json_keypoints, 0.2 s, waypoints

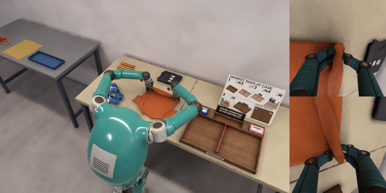R 665 -139 831, 41 -1 -91, 91 1 41, 3, tips 0 -10 144, 12 10 146, -12 10 146. L 660 123 832, 40 0 -91, 91 0 40, 5, tips 0 12 144, 12 -11 146, -12 -11 146. Base. Camera -626 -549 2176, 61 35 -71, 49 -87 -1
{"right": {"points": [615.5, -138.2, 940.5, 654.7, -138.9, 826.5, 675.7, -138.7, 836.1], "thumb": [0.0, -10.0, 143.9], "index": [11.5, 10.3, 145.8], "middle": [-11.5, 10.1, 145.8]}, "left": {"points": [611.5, 122.7, 941.9, 671.4, 122.7, 837.2, 648.4, 122.6, 827.1], "thumb": [0.0, 11.6, 144.2], "index": [11.5, -10.6, 145.5], "middle": [-11.5, -10.6, 145.8]}, "base": [0.0, 0.0, 0.000]}

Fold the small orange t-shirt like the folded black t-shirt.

{"right": {"points": [618.5, -138.2, 942.5, 639.3, -139.1, 820.2, 697.1, -138.4, 846.4], "thumb": [0.0, -33.0, 145.9], "index": [11.5, 31.3, 146.8], "middle": [-11.5, 32.1, 146.8]}, "left": {"points": [613.6, 121.7, 942.5, 691.9, 121.8, 846.2, 634.1, 121.6, 820.1], "thumb": [0.0, 32.6, 145.2], "index": [11.5, -31.6, 146.5], "middle": [-11.5, -31.6, 146.8]}, "base": [0.0, -0.1, 0.000]}
